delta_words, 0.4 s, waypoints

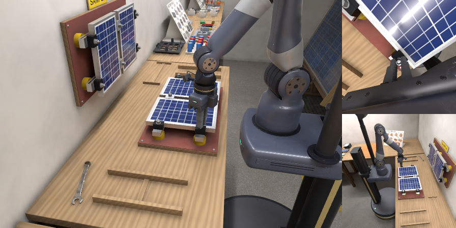R 105 505 778, -1 100 0, 57 0 82, 12. Base. Camera 604, 0 52 86, 100 -1 0

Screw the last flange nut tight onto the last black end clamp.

R down 4 cw 12 close 12 B501500500
